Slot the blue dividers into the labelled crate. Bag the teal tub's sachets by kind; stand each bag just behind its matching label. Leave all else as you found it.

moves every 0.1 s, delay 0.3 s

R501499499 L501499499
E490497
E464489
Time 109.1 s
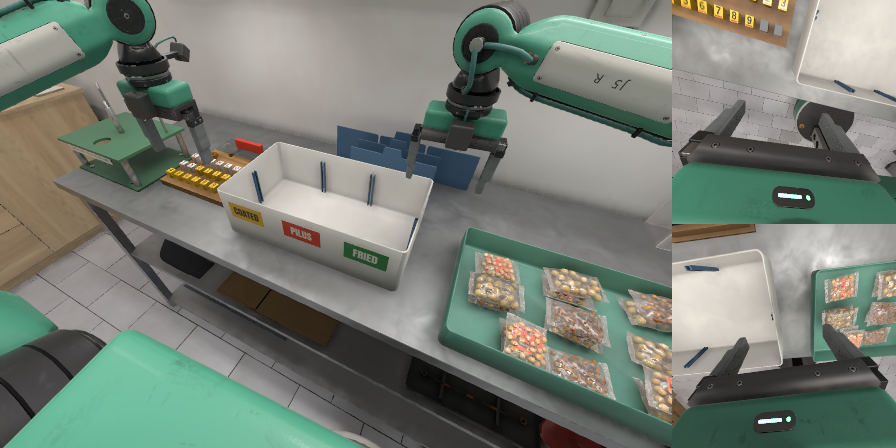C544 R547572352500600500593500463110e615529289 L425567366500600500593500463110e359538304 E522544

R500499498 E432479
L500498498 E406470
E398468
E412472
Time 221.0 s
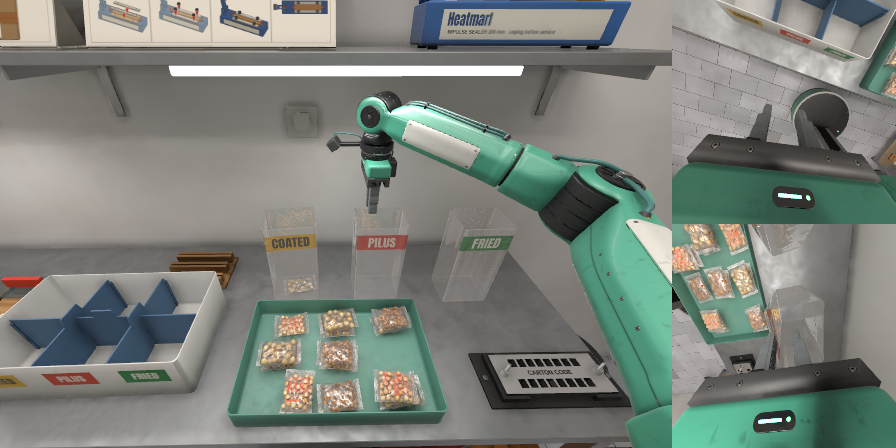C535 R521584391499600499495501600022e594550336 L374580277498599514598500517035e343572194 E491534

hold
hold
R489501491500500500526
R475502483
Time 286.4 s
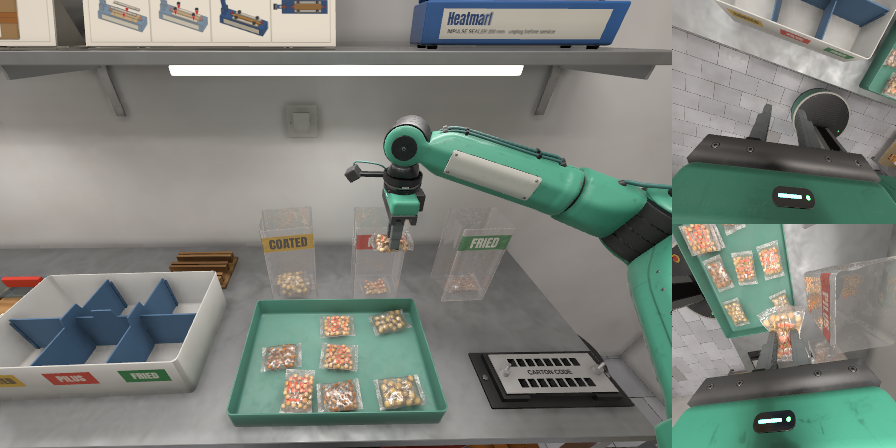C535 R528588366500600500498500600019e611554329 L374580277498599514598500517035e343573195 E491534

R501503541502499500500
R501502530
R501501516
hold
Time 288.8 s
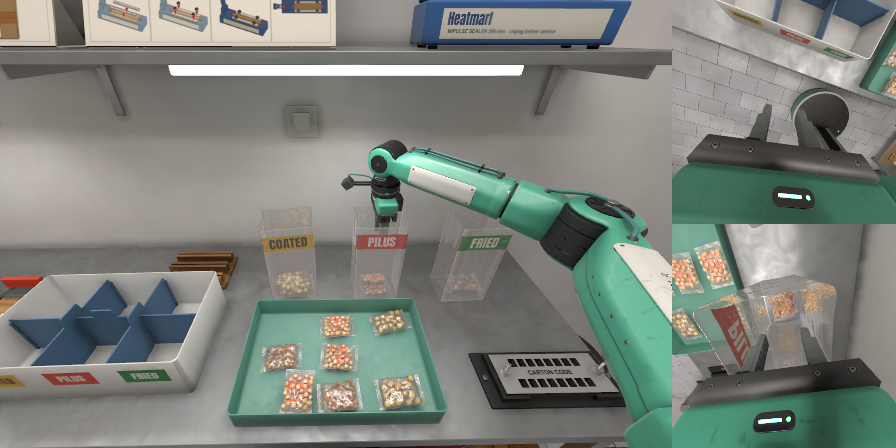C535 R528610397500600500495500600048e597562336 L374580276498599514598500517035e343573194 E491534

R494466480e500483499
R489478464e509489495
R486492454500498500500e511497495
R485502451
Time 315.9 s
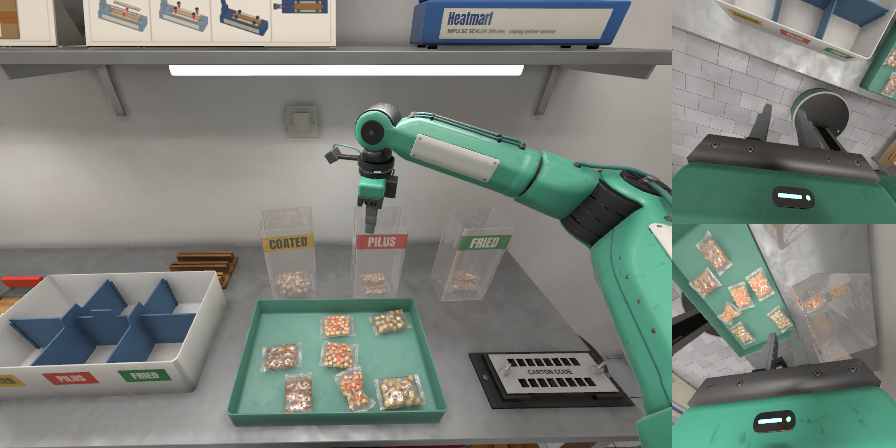C535 R518586376500600499520501598019e600551334 L374580277498599514598500517035e343573195 E491534

R515502530501490500500
R508502515
R503501504
hold
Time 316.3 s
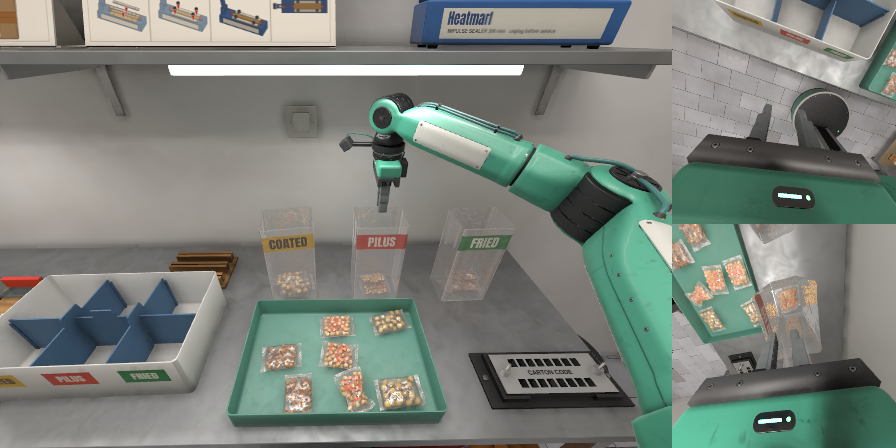C535 R526585394500600499499501600019e597550335 L374580276498599514598500517035e343573194 E491534

hold
hold
R498501486500505500529
R494502471500511500500
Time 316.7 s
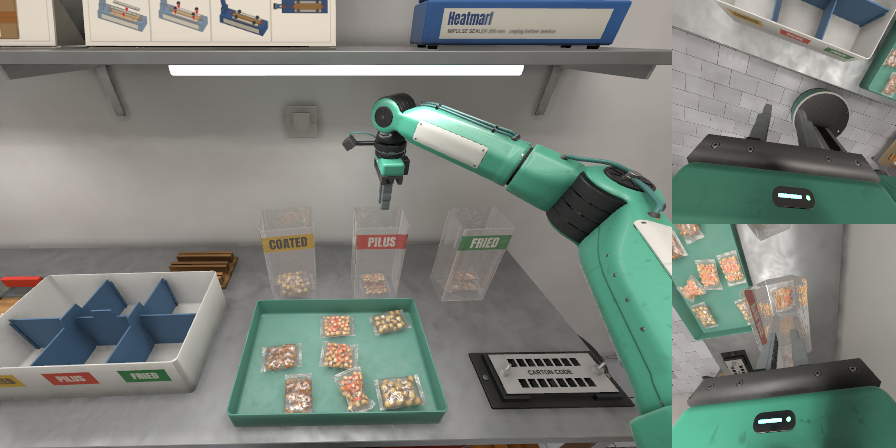C535 R528586397500600500496500600019e595550336 L374580276498599514598500517035e343573194 E491534

R492502460500515500500
R491503456500517500500
R490507456500518500500e512503495
R490512458500518501500e511502495
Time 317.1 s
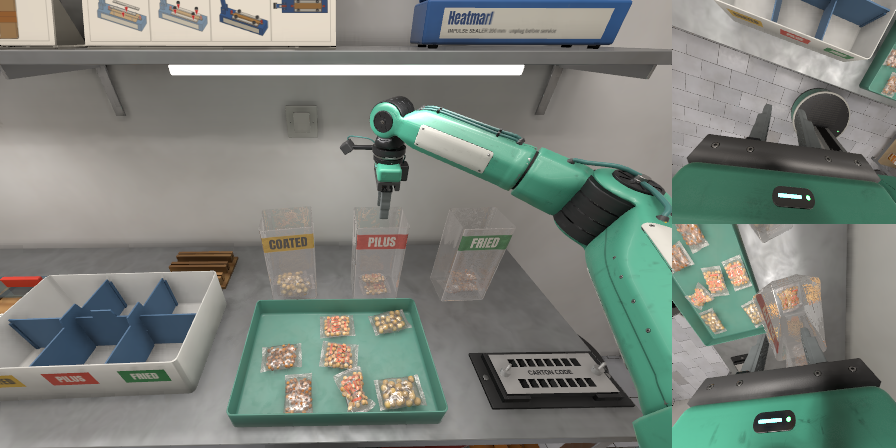C535 R526587389500600500507500600048e598551335 L374580276498599514598500517035e343573194 E491534

R491518460500518501500
R492523461499518500500
R491526462499518500500
R492528463500518501500
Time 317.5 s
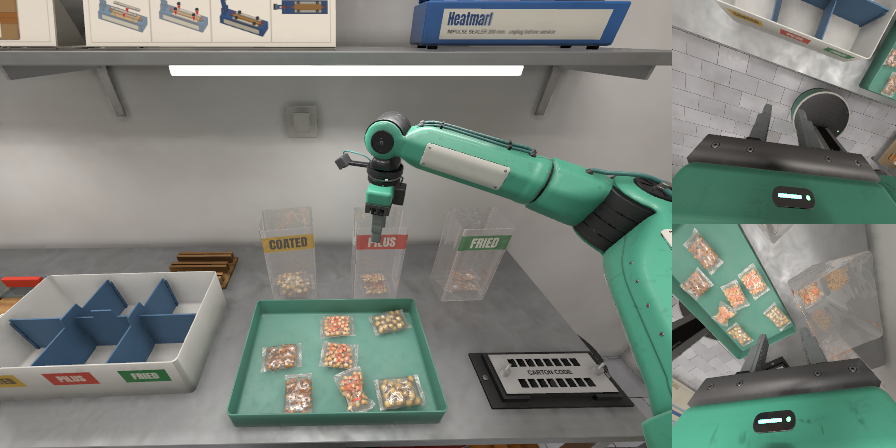C535 R522591372500600501532499595048e604552333 L374580277498599514598500517035e343573194 E491534

R492528464500517501500
R492528464499517501500
R492529464499518500500
R492529464500518500500e499511501
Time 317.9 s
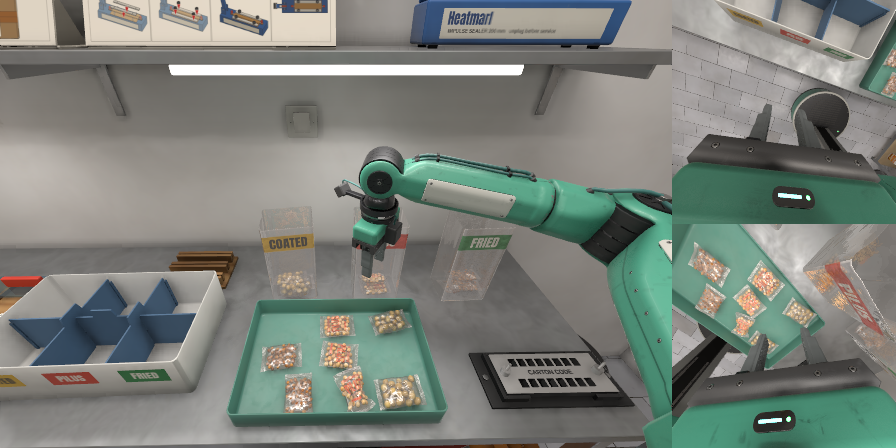C535 R518602356500600501556499583048e607557332 L374580277498599514598500517035e343573195 E491534

R492528463500518501500
R492528463500518501500
R492529464499518500500
R493528465499517500500
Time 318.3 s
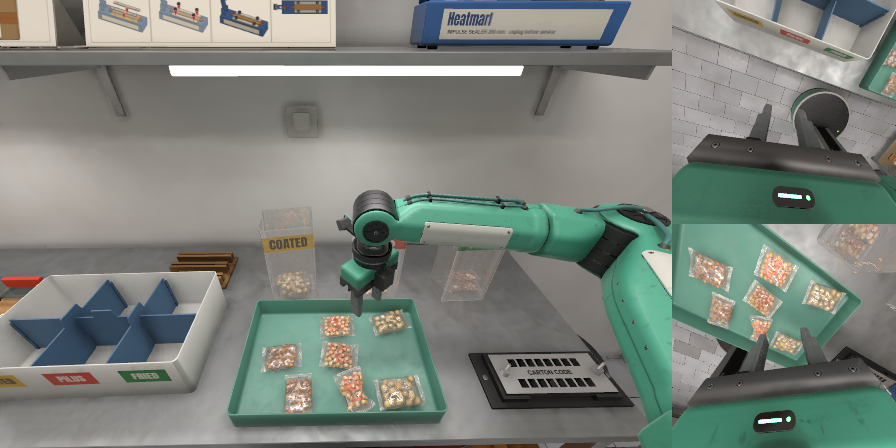C535 R514616341500600501576499565048e607563332 L374581277498599514598500517035e343573194 E491534

R493525468500515501500
R494520473500513501500
R497513482500508500500
R499506491e496502502
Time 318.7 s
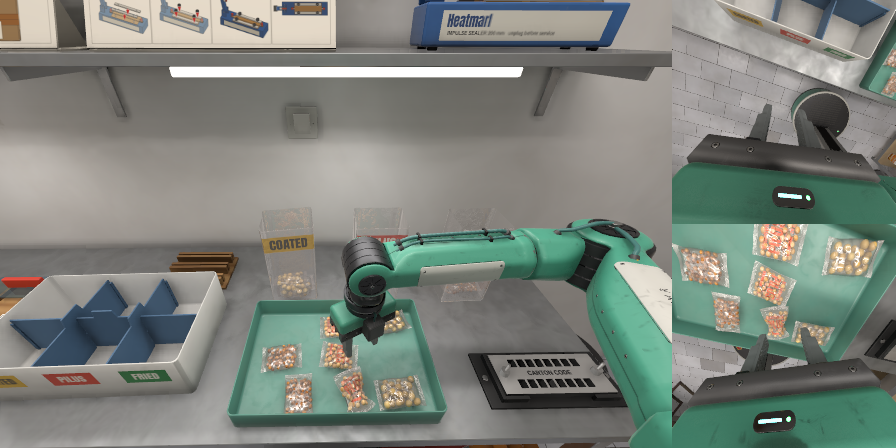C535 R511628326500600500590500543048e604570333 L374581277498599514598500517035e343573194 E491534

R500502496
hold
hold
hold
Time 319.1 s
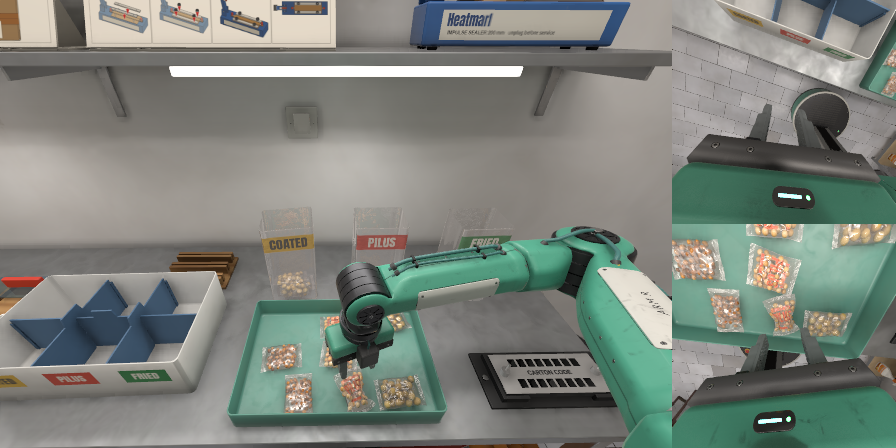C535 R509633320501600500594499535048e601574334 L374580277498599514598500517035e343573195 E491534

R499518500500499500500
R497536501500497501500
R498541500
R500537500
R501534499e497517497
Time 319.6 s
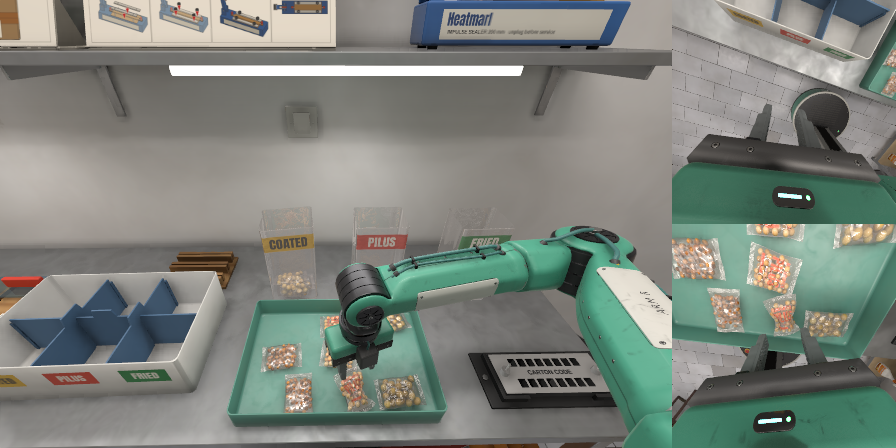C535 R509636320500600500594500535048e600576334 L374580277498599514598500517035e343573195 E491534

R501529498e497512498
R501517499e498506499
Re499503499
hold
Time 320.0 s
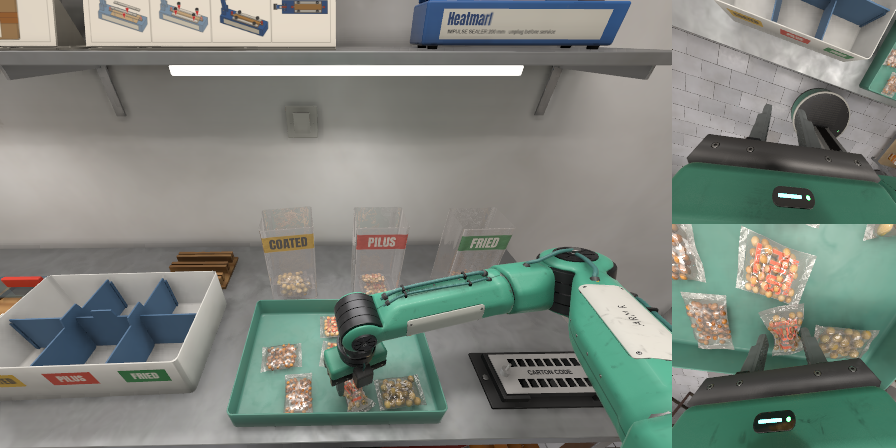C535 R508652320500600500593500537048e599585332 L374580277498599514598500517035e343573195 E491534

R501500499500500500500
R501500499500500500490
R501500499500500500490
R501499499500500500490
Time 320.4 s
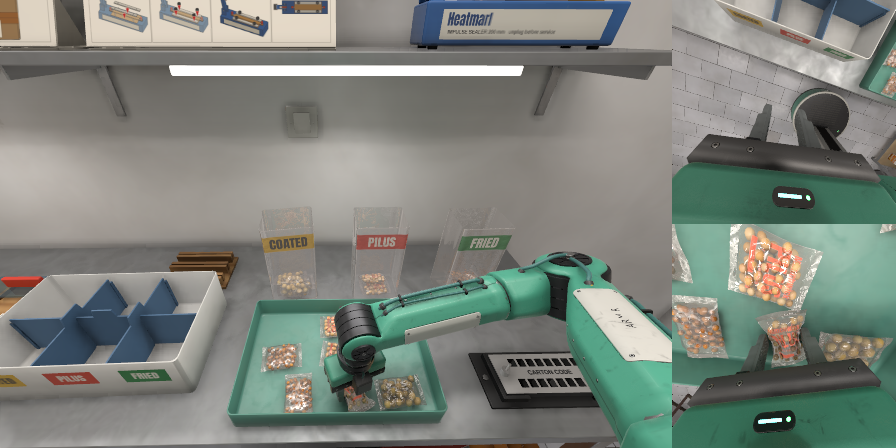C535 R508657320500600500593500537048e599587332 L374580277498599514598500517035e343573195 E491534

R501499500500500500490
R500499500500500500490
R501499499500500500490
R501499499500500500496
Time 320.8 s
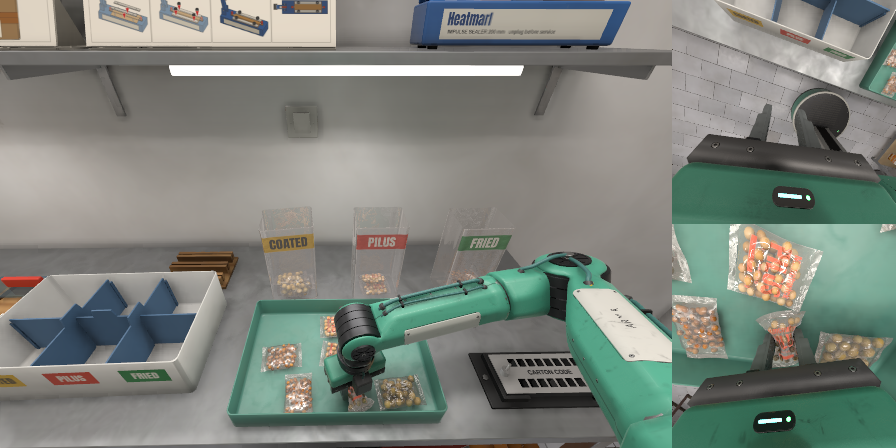C535 R508657320500600500593500537029e599587332 L374580277498599514598500517035e343573195 E491534

hold
hold
R501500499
hold
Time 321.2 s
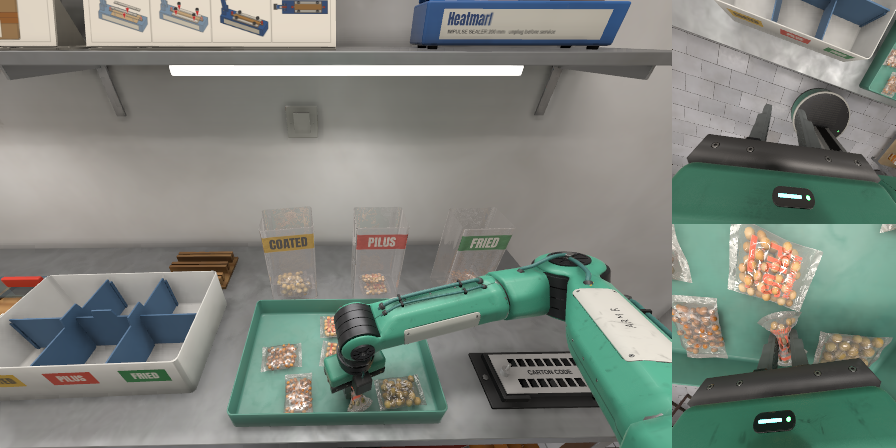C535 R508657320500600500593500537017e599587332 L374580277498599514598500517035e343573195 E491534

hold
hold
hold
R501497500
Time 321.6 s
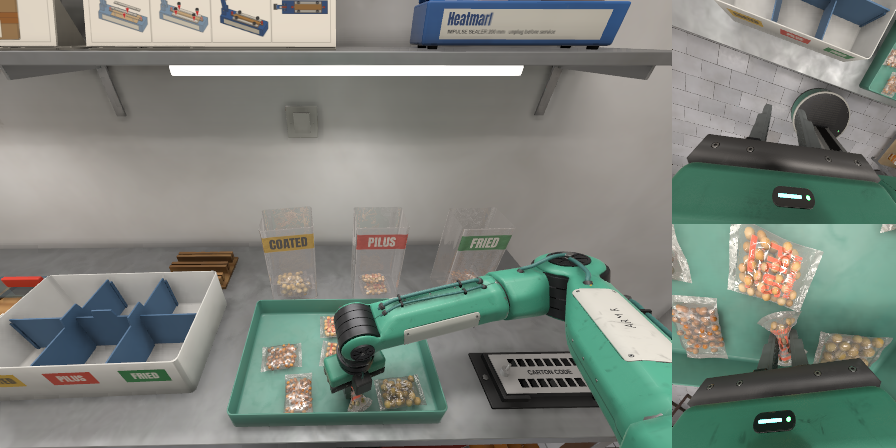C535 R508657320500600500593500537017e599587332 L374580277498599514598500517035e343573195 E491534

R501485500
R501472500
R502463504500497500500
R504459511500494500500
R507457520500489500500
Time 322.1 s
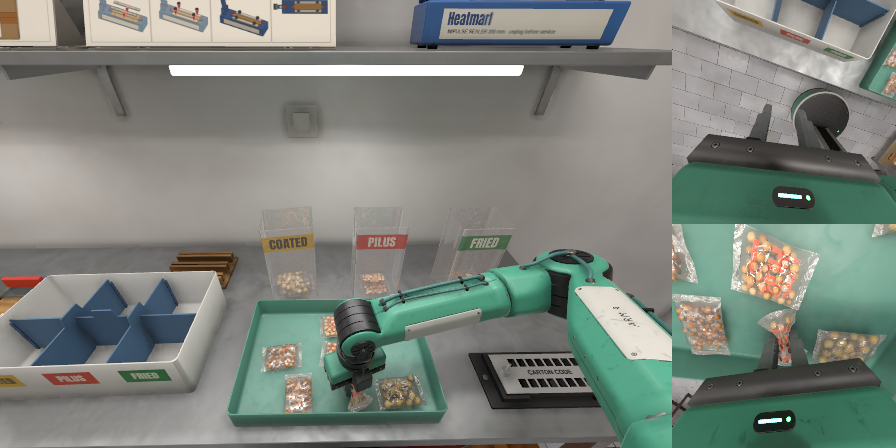C535 R508653320500600500593500537016e599586332 L374580277498599514598500517035e343573195 E491534

R509457529500485500500
R510457533500482500500e510470499
R510457534500481500500e510472498
R510457534500482500500e507476498
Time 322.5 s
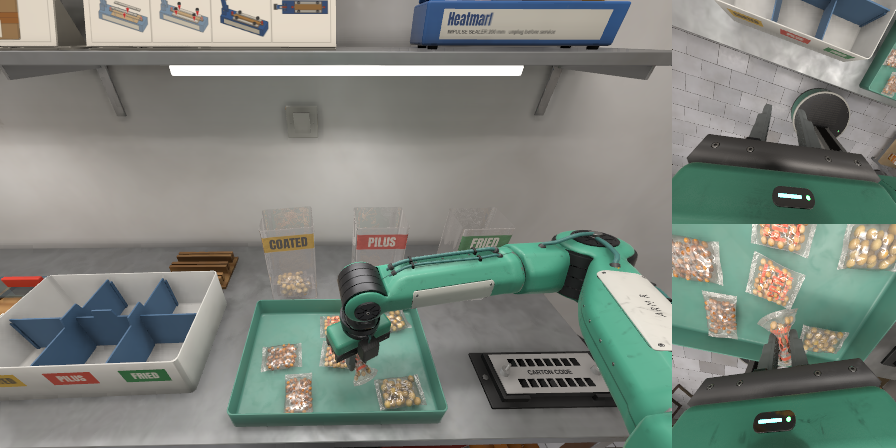C535 R510635326500600500588500548016e602576333 L374580277498599514598500517035e343573195 E491534

R510457535500482500500e505478499
R511458535500482500500e503479499 Le499500501
R511457535500482499500
R511458534501481499500
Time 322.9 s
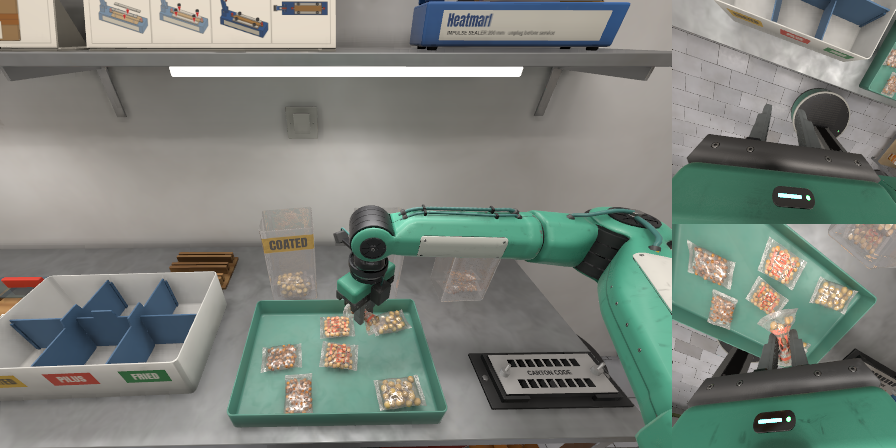C535 R513617341500600500571500570016e606564332 L374580277498599514598500517035e343573194 E491534

R510457534501481500500
R511460536500482500500
R512465539500482500500
R513475543500481500500
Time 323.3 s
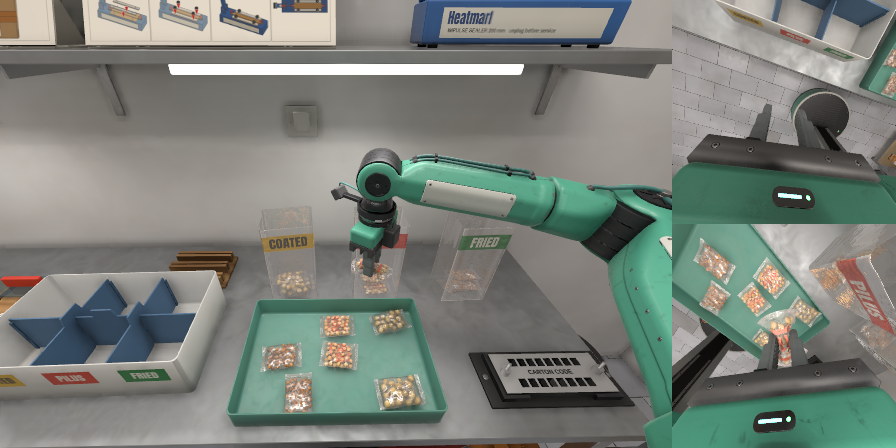C535 R517598357500600500549500587016e607555332 L374580277498599514598500517035e343573194 E491534

R514485546501481500500e488493505
R515495550501481500500e486495506
R515501551501482499500
R513504543501485499500
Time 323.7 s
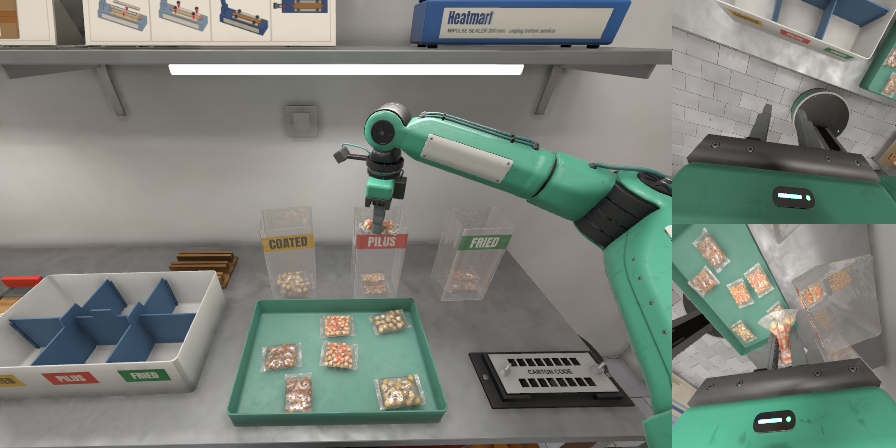C535 R522585374500600499524501597016e604550333 L374580277498599514598500517035e343573194 E491534

R510503532501488500500
R507501517
R503501505501498500500
hold
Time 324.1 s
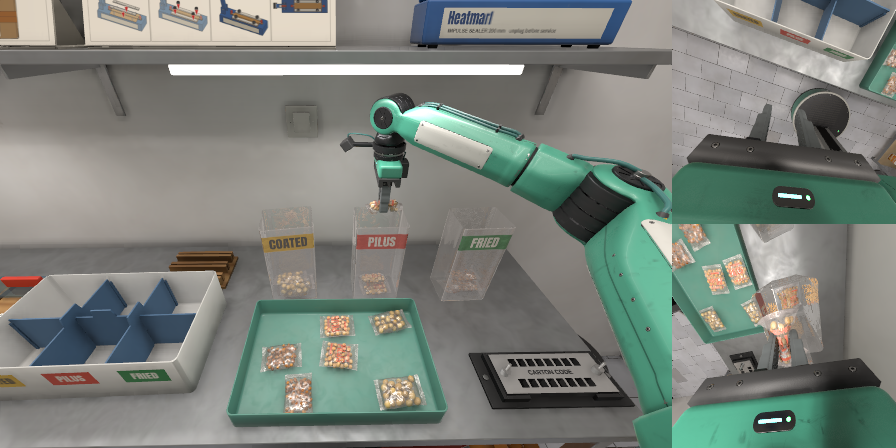C535 R527585394500600499500501600016e597549335 L374580277498599514598500517035e343573194 E491534

hold
hold
hold
R501507499
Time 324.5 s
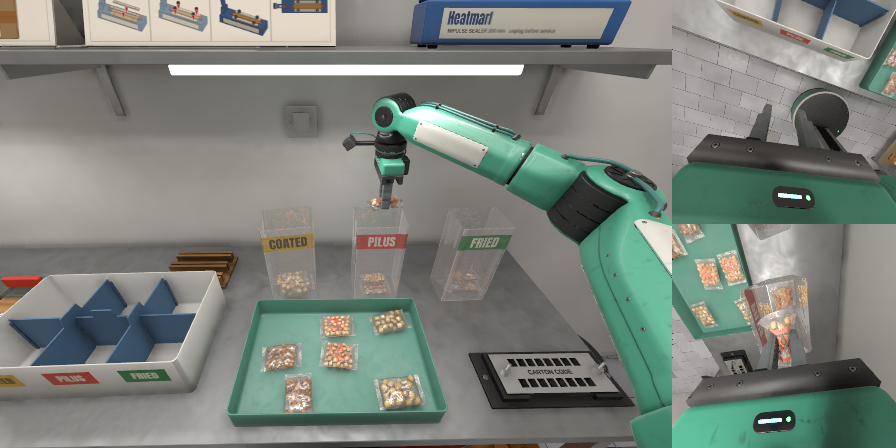C535 R528586397500600500496500600016e595550336 L374580276498599514598500517035e343573194 E491534

R501517499
R501528499
R501535499e503515500
R501538499
R501535499
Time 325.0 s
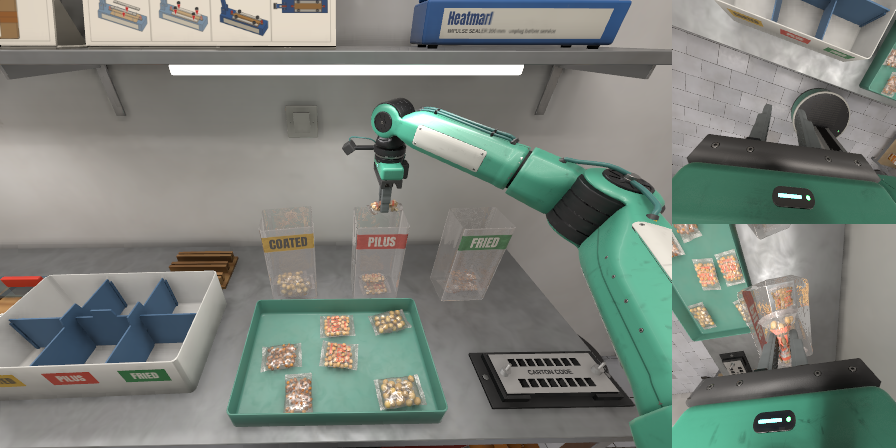C535 R528590397500600500496500600016e596552336 L374580277498599514598500517035e343573194 E491534

R501527499
R501518499500500500531
R501508499
hold
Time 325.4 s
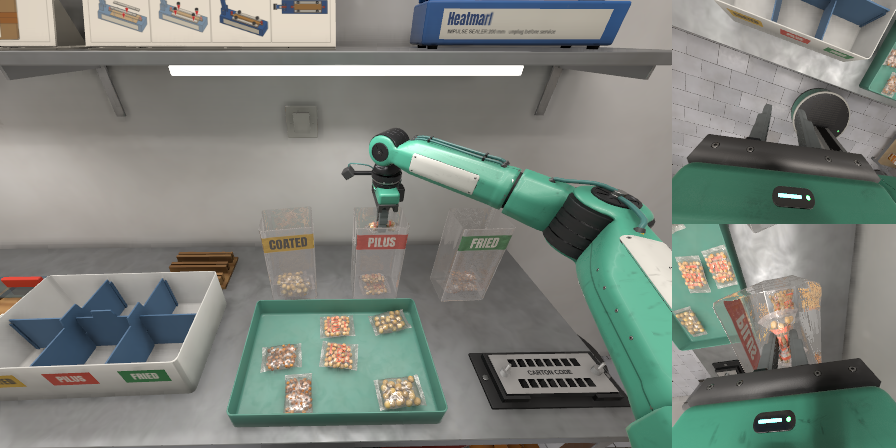C535 R527605397500600500496500600016e597559336 L374580277498599514598500517035e343573194 E491534

hold
hold
hold
R502496499
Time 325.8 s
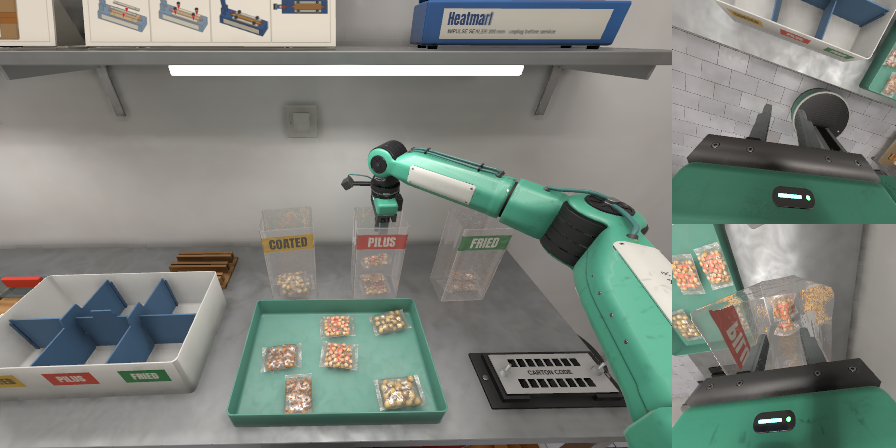C535 R527610397500600500496500600047e597561336 L374580276498599514598500517035e343573194 E491534

R502481499
R501464499
R501455498e495476501
R502456494
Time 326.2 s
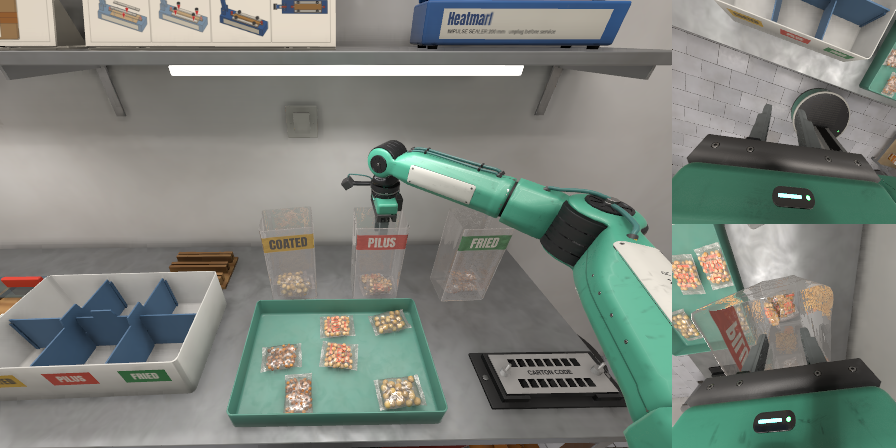C535 R527610397500600500496500600047e597561336 L374580276498599514598500517035e343573194 E491534

R504464482
R507476467
R510488456
R510498450
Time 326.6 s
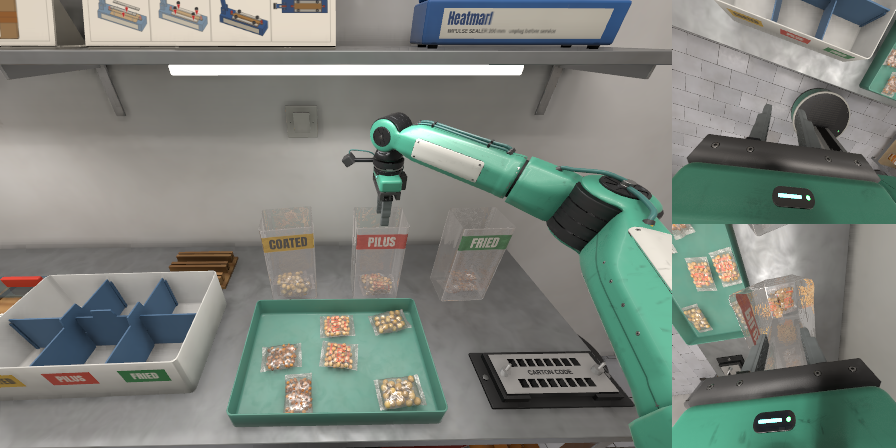C535 R528593396500600500496500600047e597552336 L374580276498599514598500517035e343573194 E491534

R510510450e529507485
R509519455e525507486
R506532467
R504544479
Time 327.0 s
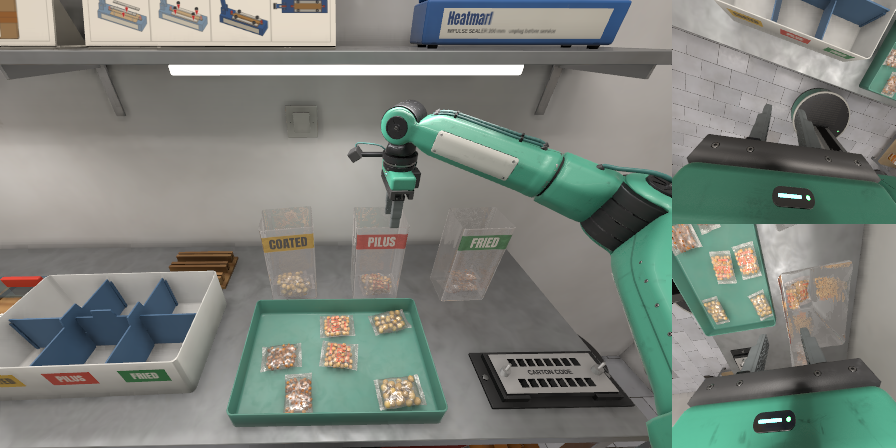C535 R531587380500600500496500600047e608551331 L374580277498599514598500517035e343573194 E491534

R503551487499501500500
R502551491
R502550493e504522497
R502549493500500501500e503519497
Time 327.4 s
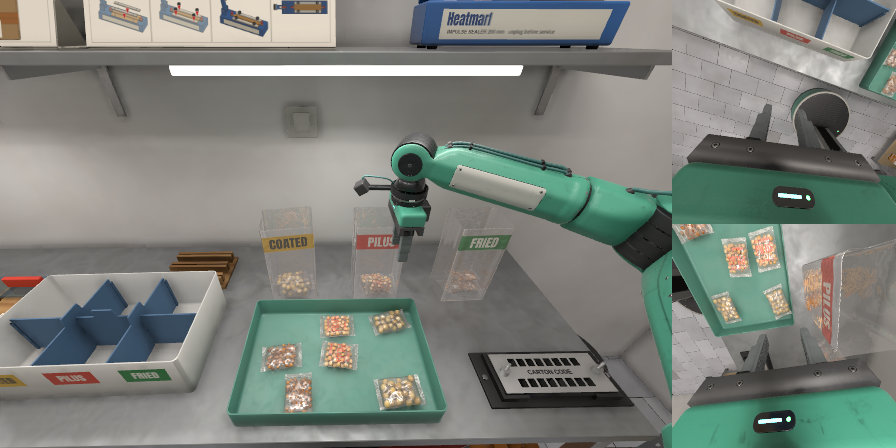C535 R534600366501600500496500600047e617557326 L374580277498599514598500517035e343573195 E491534

R501543494
R501535495
R501522496
R501510497
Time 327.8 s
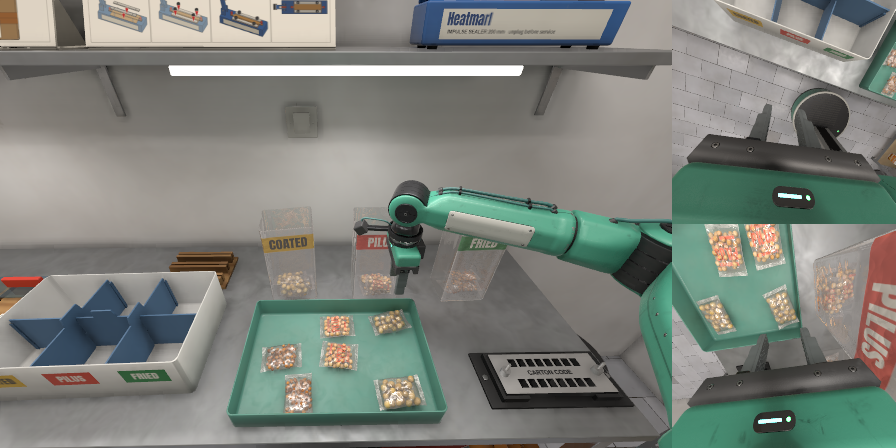C535 R534622363500600500497500600047e619566324 L374580277498599514598500517035e343573194 E491534

R501502499
hold
hold
hold
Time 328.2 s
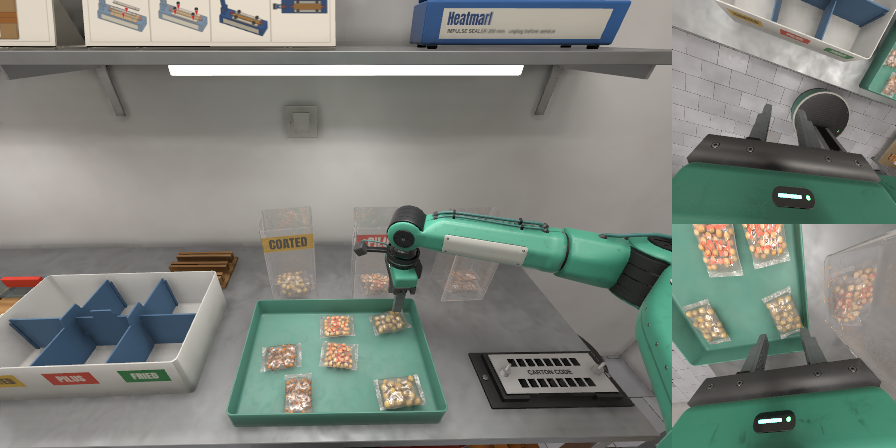C535 R534633361500600500497500600047e619571324 L374580277498599514598500517035e343573194 E491534

R501508499500492500500
R501517499500485500500
R502522499500484500500
R502524499500486500500
R501528499501492500500
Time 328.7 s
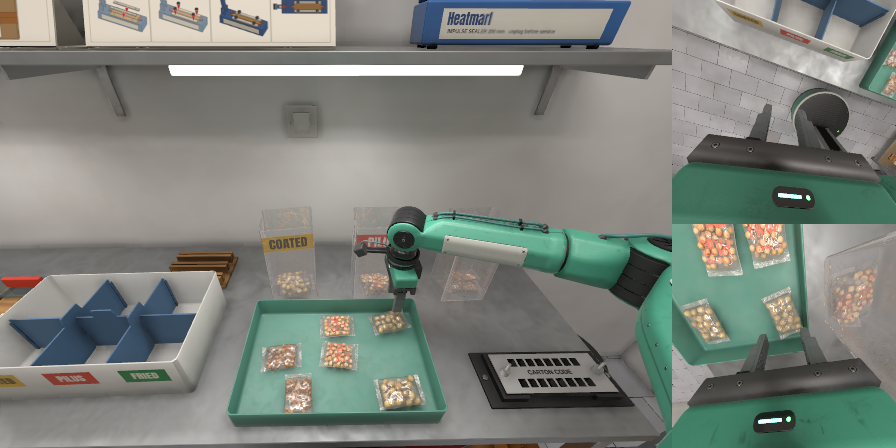C535 R534634362500600500493500600047e619572324 L374580277498599514598500517035e343573194 E491534

R500532499501497500500e496511501
R501532499
R501528499
R501516498
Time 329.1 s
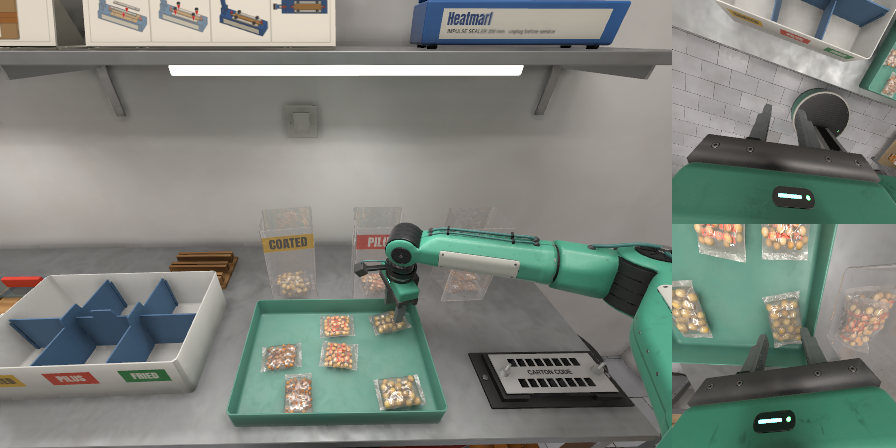C535 R535645362500600500474500596047e618576324 L374580277498599514598500517035e343573194 E491534

hold
R501502499
hold
R501501499499500500490
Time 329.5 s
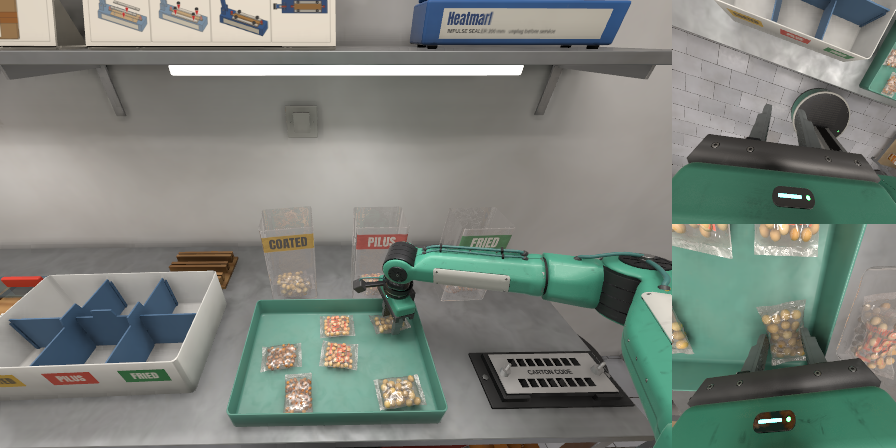C535 R535656362500600500473500596047e617580324 L374580277498599514598500517035e343573194 E491534

R501500499499500500490
R501500499500500500490
R501500499500500500490
R501499499500500500490
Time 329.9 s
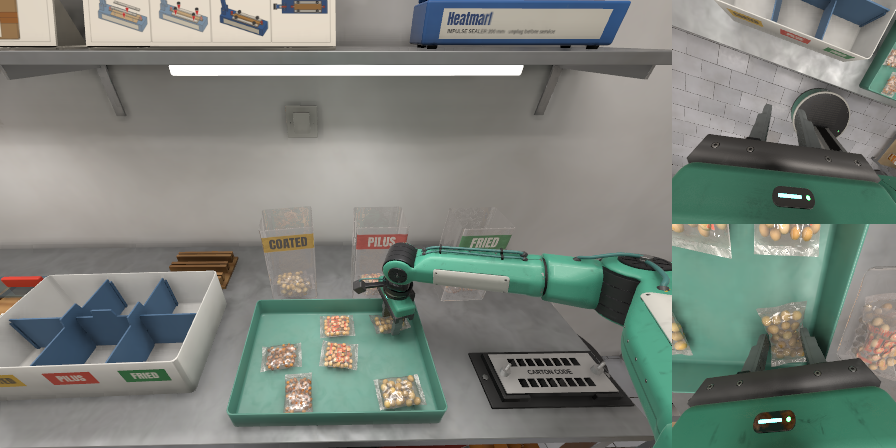C535 R535656362500600500473500596038e617581324 L374580277498599514598500517035e343573195 E491534

R501499499
hold
hold
hold
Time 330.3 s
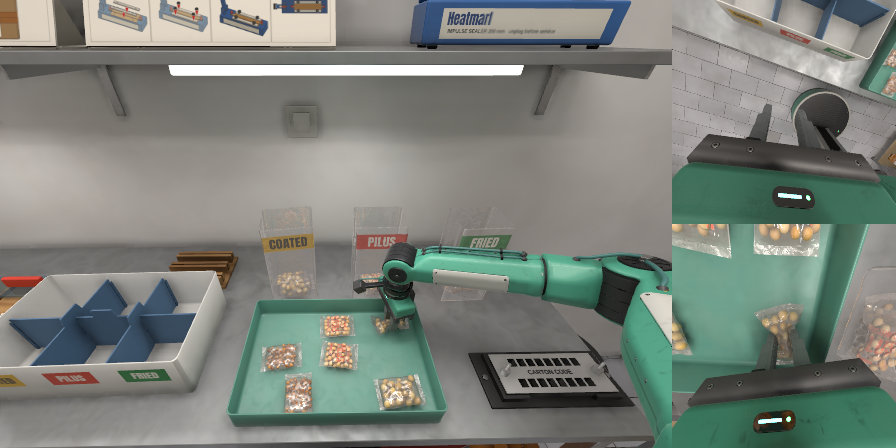C535 R535656362500600500473500596020e617581324 L374580277498599514598500517035e343573194 E491534

R501500499
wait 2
R501492499
R501480499
R500468500
R499462500
R497456501500501500500e499480504
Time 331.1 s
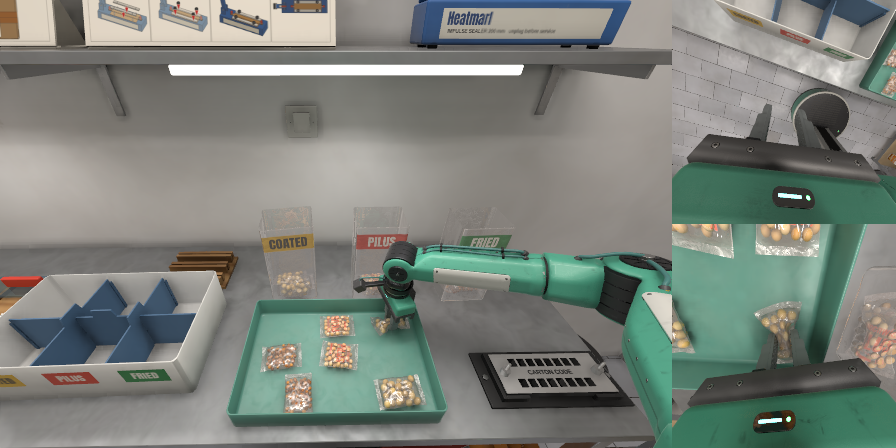C535 R535654361500600500473500596019e617580324 L374580277498599514598500517035e343573194 E491534

R495451503500502500500e498477505
R493448504500502500500
R492447503500502500500
R492448503
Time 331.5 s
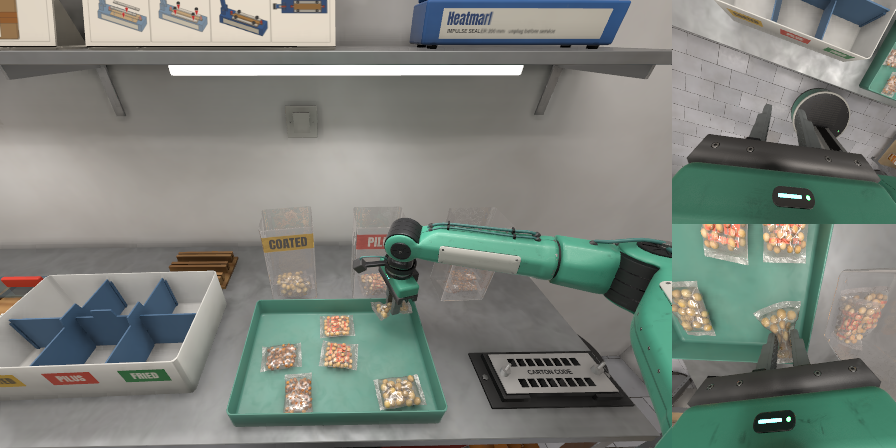C535 R534637362500600500474500597019e618574324 L374580277498599514598500517035e343573194 E491534

R493447504500502500500
R493447504e489476507
R492447504500502500500e488475507
R489450506500502500500e485477508
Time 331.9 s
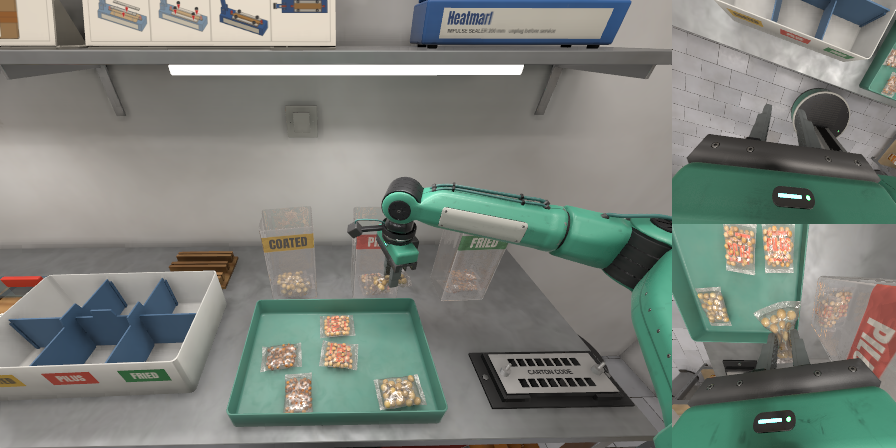C535 R530615364500600500476500597019e616565326 L374580277498599514598500517035e343573194 E491534

R483453509500502500500e477478511
R473463513500502500500e468482515
R463477518500502500500e459487518
R456490522500502500500e452491519
